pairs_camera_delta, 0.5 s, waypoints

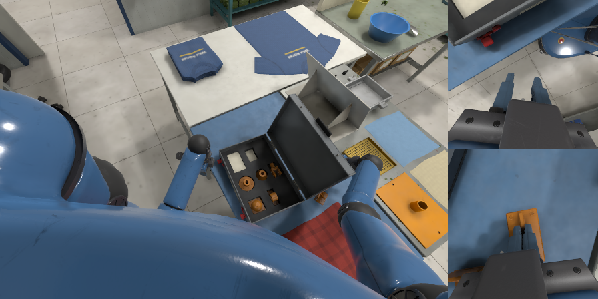R 468 86 926, -40 13 91, 61 -70 37, 7. L -88 88 856, 0 46 89, -22 86 -45, 33. Base. Camera 888, 0 -46 -89

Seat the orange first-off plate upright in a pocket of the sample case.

R: position x=-2 y=+13 z=-41 rotation rx=-2.0 ry=+2.0 rz=+0.7 grip=-7 | L: position x=+0 y=+0 z=+0 rotation rx=-0.1 ry=+0.0 rz=+0.0 | base forward=+0 left=+0 turn_left=+0.0
